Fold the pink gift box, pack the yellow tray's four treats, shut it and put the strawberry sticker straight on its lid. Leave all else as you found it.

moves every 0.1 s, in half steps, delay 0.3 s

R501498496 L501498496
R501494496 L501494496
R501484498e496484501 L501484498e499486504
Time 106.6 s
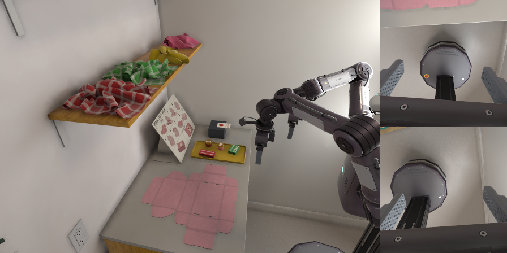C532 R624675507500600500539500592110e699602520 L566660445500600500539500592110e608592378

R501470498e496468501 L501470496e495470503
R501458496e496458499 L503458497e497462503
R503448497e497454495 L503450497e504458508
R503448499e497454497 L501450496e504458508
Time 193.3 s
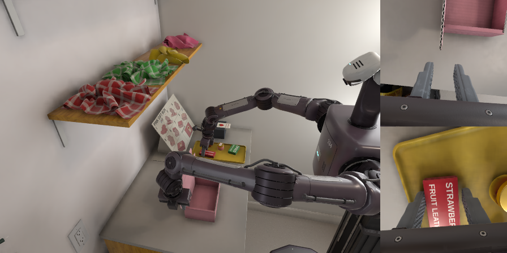C532 R511725534485599506539500592050e590629518 L479687401508595530598499479028e545606350

R505498497502500501497
hold
hold
hold
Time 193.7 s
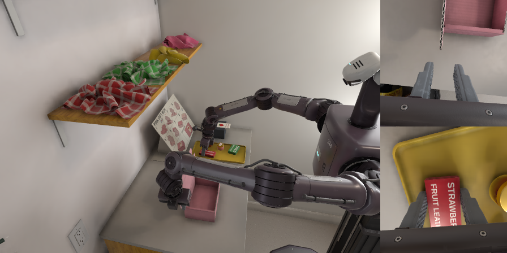C532 R511725534486599506538500592045e590629518 L479687401508595530598499479028e545606350

R503462499
R502424494
R504396480499498502500
R512394458e514446509
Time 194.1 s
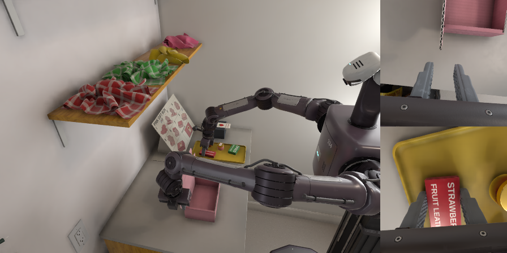C532 R511725534486599507538499592044e590629518 L479687401508595530598499479028e545606350

R519422422500498500500e511456506 Le500498513
R525460390501496498500e508478502
R528484376501494498500e494492494
R524496373498494499500e483498486
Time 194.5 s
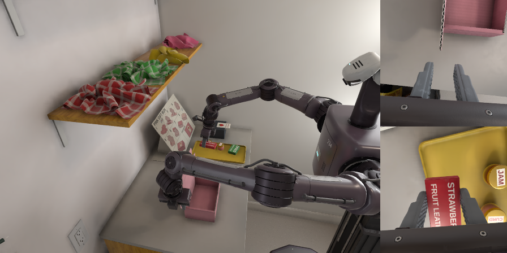C532 R512703528484599506537500593044e595618522 L479687402508595530598499479028e545606350

R518498373498494499500e472500476
R510498371500492500500e459500464
R500500372500492500500e450502452
R486500374498494499500e439508436
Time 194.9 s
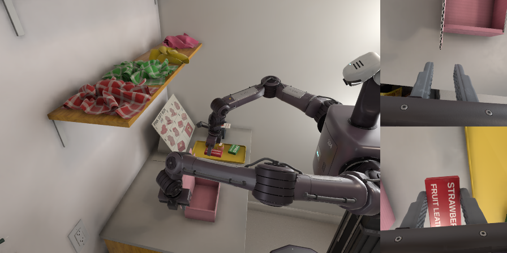C532 R517701501485599506533500594044e596614523 L479687401508595530598499479028e545605350

R471500375498494499500e434506420
R460500378500492500500e435506407
R452500383500492500500e438510394
R446502388500494500500e445514383
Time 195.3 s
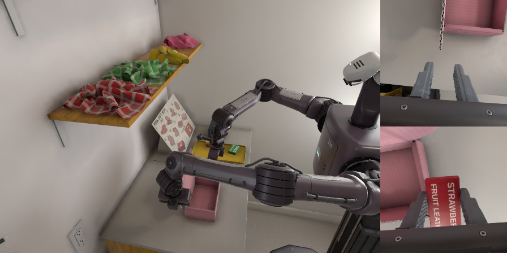C532 R516701472485599505528500596044e587615513 L479687401508595530598499479028e545604350

R447514392499494502500e454520376
R452534402499494502500e467530376
R471572440
R490598478
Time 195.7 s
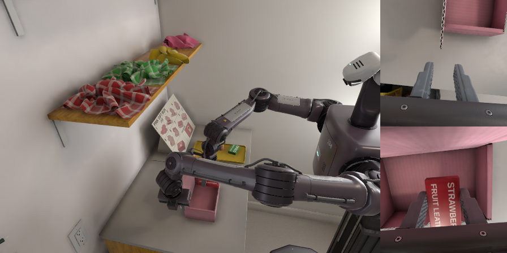C532 R504702446485599504523499597044e574616490 L479687401508595530598499479028e545605350

R502592501
R504568506
R503534503
hold
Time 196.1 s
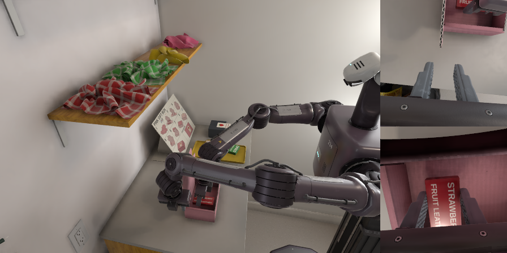C532 R499719434485599504521499598044e569626471 L479687401508595530598499479028e545605350

L505498497
hold
R505498504
hold
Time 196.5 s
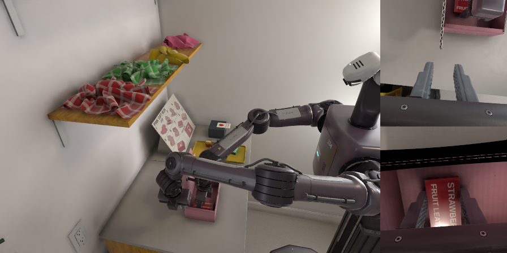C532 R499726434484599504521500598044e569632469 L479687401508595530598499479028e545604350

R505498504500500500520
hold
hold
R504498501
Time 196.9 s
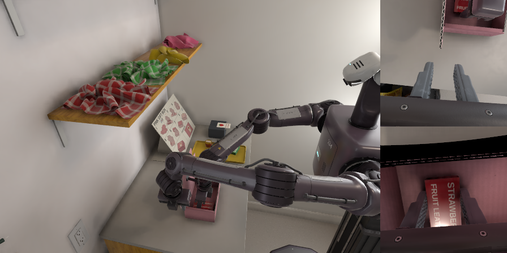C532 R499726435484599504521500598044e569632469 L479687401508595530598499479028e545604350

hold
hold
hold
hold
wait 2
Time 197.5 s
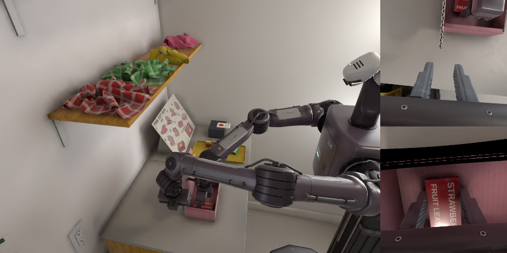C532 R499726435484599504521500598044e569632469 L479687401508595530598499479028e545604350

R504480501
R504450501
R505416504e499452510
R506390506500498500500e501436515
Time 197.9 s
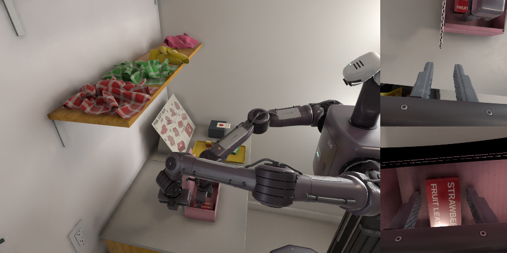C532 R499726435484599504521500598064e569632469 L479687401508595530598499479028e545604350

R518394529500490500500
R536422562498478499500
R552454593498470499500e536450609
R561482608498464499500e549458613
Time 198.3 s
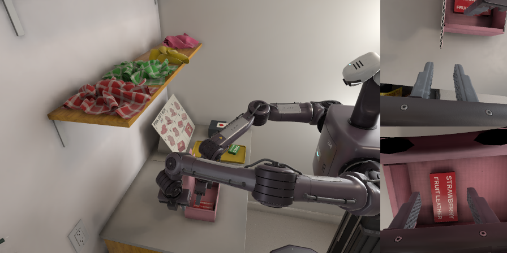C532 R499709435484599504521500598064e569621473 L479687401508595530598499479028e545604350

R567498612501462498500e559478610
R567500610501462498500e564492601
R566500608500460500500e571496592
R566504608498460499500
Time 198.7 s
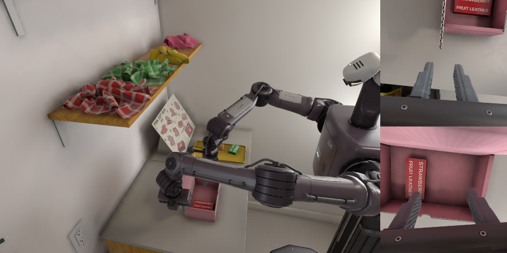C532 R508697453483599499499500600064e578610497 L479687401508595530598499479028e545605350

R566506608498462499500
R565508610500462500500
R565510610500462500500
R566512608501462498500
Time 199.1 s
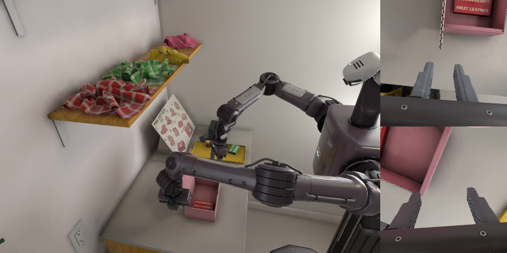C532 R522698478484599494469501595064e594608520 L479687401508595530598499479028e545605350

R564512607503462499500e569508533
R564514607502462501500e563506525
R565516605500460500500e558516521
R564516607500460500500e548520515
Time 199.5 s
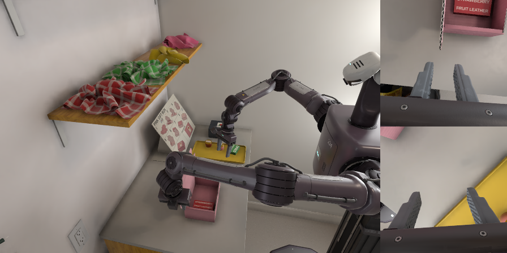C532 R535700500486599490446501584064e614611533 L479687401508595530598499479028e545605350

R560516600500464500500e535512509
R551512582500470500500e523510506
R533506553502480501500e510514503
R516502522e497512501
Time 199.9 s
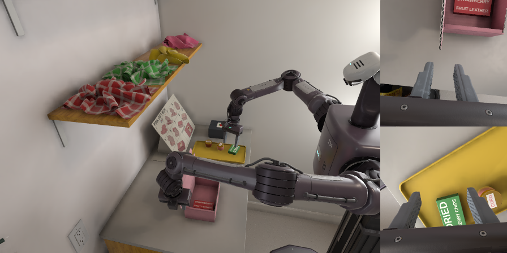C532 R550704527490598485421501561064e629614539 L479687401508595530598499479028e545605350

R504498501503498499500e490502499
R501498496
hold
hold
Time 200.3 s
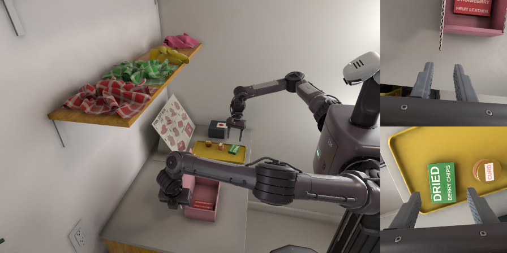C532 R557706540492598484413501549064e634617540 L479687402508595530598499479028e545604350

hold
R502522494
R503548490500502500500
R505562491
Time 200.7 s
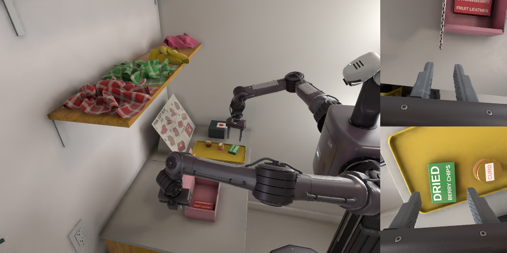C532 R557706540493599485412501548064e633617540 L479687401508595530598499479028e545605350

R504562493
R504554495
R503540499
R501520498
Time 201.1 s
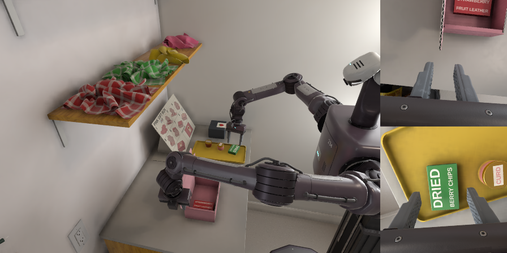C532 R558715539493599485413502549064e632619540 L479687401508595530598499479028e545605350

R501504496
hold
hold
R503496499500500500497
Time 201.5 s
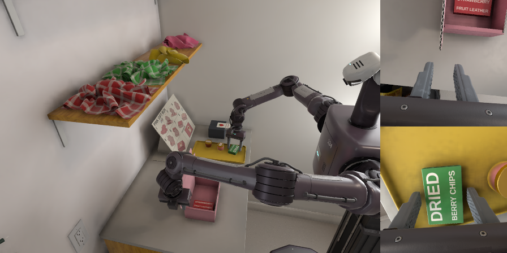C532 R558725539493599484413502549064e629622540 L479687401508595530598499479028e545605350

hold
hold
hold
R501498496500500500497
hold
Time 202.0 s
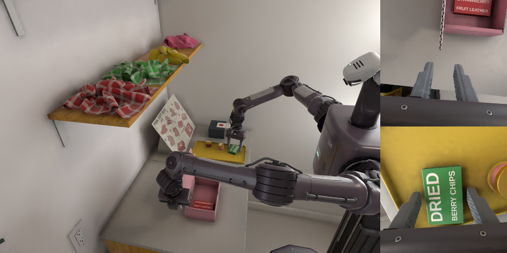C532 R558725539493599484413502549064e629622540 L479687401508595530598499479028e545605350

R503498499500500500497
R503498499
R503498499502500501497
hold
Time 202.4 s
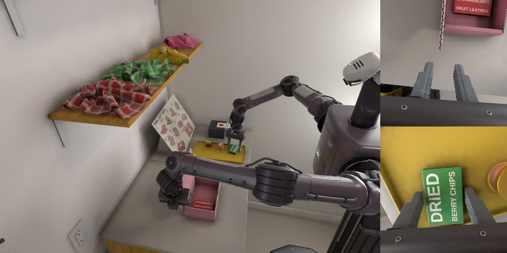C532 R558725539493599484413502549055e629622540 L479687401508595530598499479028e545605350

R501498496499500502497
R501498496
R503498497500500500497
hold
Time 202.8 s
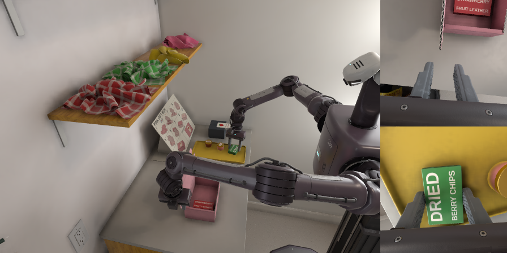C532 R558725539493599485413501549050e629622540 L479687401508595530598499479028e545605350

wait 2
R501498498
R501492498
R501462498
R499428496
R493402483500506500500
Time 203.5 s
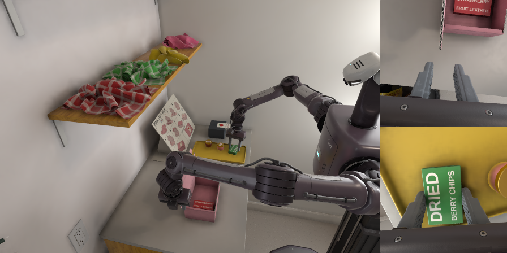C532 R558725539492598484413501549049e630622540 L479687401508595530598499479028e545605350

R483396463500512500500
R465422432501522498500
R451456404501532498500
R443482391500536500500
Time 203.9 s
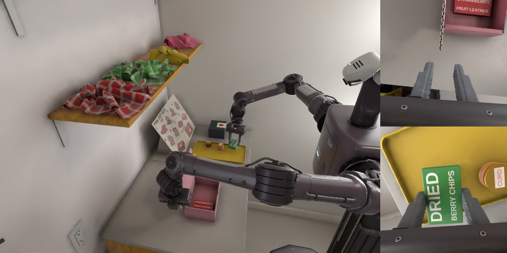C532 R557711538492598485414501551049e633619540 L479687402508595530598499479028e545605350

R442496388500538500500
R444500389500540500500e420488474
R444500387500540500500
R446498388500538500500
